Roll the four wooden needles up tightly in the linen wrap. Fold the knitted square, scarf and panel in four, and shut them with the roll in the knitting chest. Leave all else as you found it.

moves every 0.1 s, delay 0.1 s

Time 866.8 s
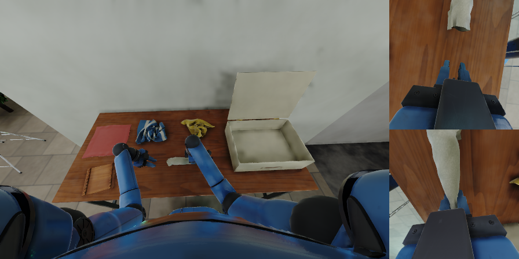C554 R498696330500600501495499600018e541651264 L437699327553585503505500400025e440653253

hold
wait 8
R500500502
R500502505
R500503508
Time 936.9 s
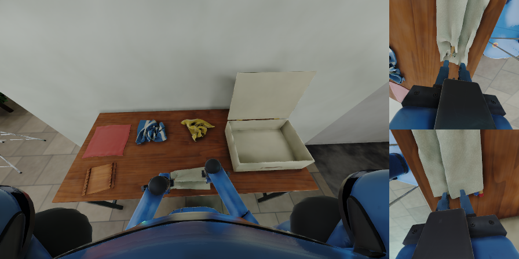C554 R521707307500600506495494600029e560654233 L463695298499595531505531405026e433647207

R499507500498500500500
R499509500497500500500
R499509500497500500500
R500509499497500500500
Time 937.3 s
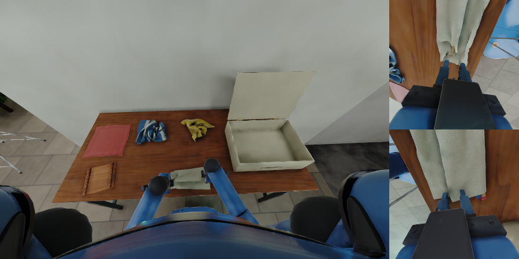C554 R521710307500600503495497600029e559654235 L463695298499595531505531405026e433647207

R500507499
R499505500499500500500
R499502500499500500500
R500500500
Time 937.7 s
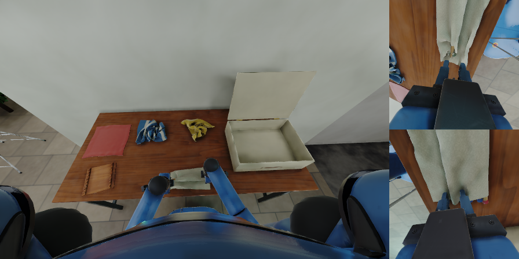C554 R521713307500600500495500600029e558654236 L463695298499595531505531405026e433647207

hold
R500500500500500500494
hold
hold
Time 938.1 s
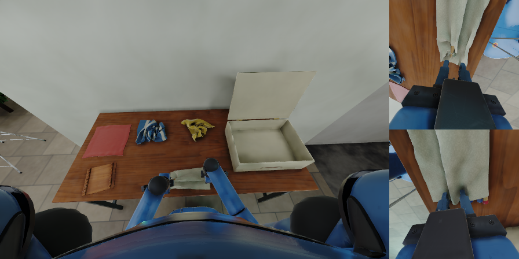C554 R521713307500600500495500600029e558654236 L463695298499595531505531405026e433647207

hold
R500500500500500500493
hold
R500500499500500500492
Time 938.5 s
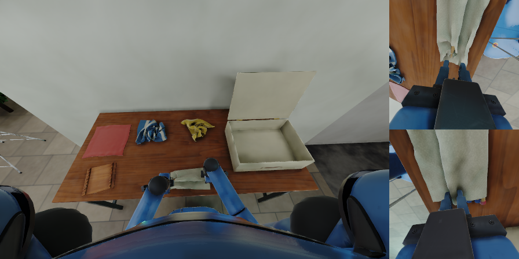C554 R521713307500600500495500600017e558654236 L463695298499595531505531405026e433647207

hold
R500500499500500500493
R500500499500500500493
R501500498500500500493
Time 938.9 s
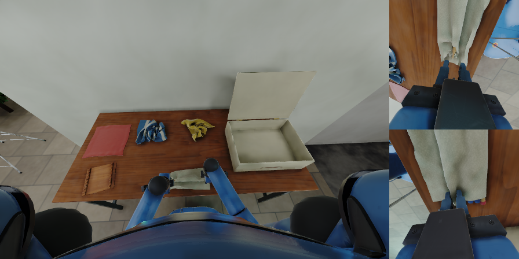C554 R521712307500600500495500600014e558654236 L463695298499595531505531405026e433647207

hold
R500501500
hold
hold
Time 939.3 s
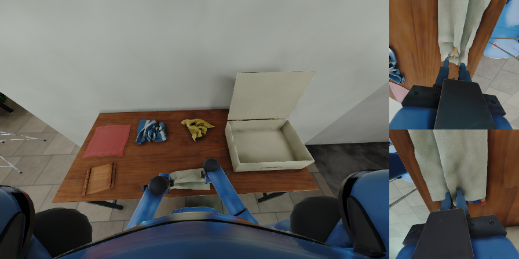C554 R521713306500600500495500600014e559654236 L463695298499595531505531405026e433647207

hold
hold
hold
hold
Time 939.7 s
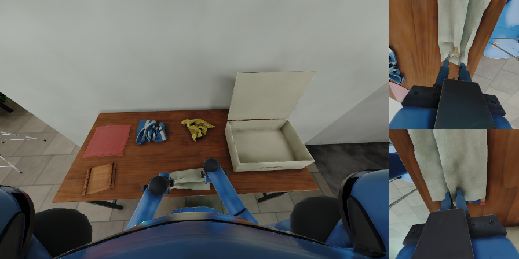C554 R521712306500600500495500600014e559654236 L463695298499595531505531405026e433647207

hold
hold
hold
hold
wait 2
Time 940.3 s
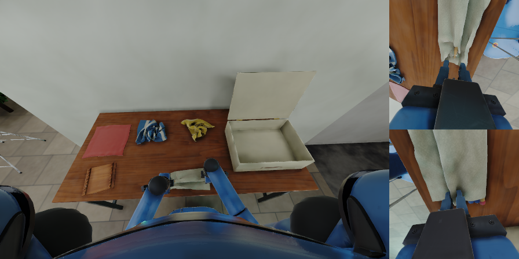C554 R521712306500600500495500600014e559654236 L463695298499595531505531405026e433647207

hold
hold
hold
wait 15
R500501499499500500510
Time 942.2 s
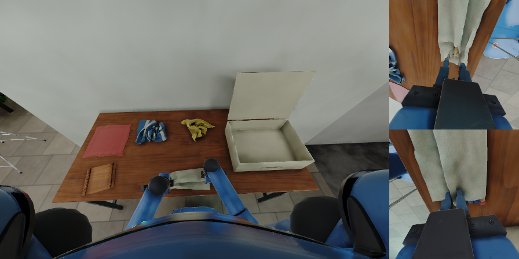C554 R521712306500600500495500600014e559654236 L463695298499595531505531405026e433647207

R500501499499500500506
hold
hold
R500500501500500500503
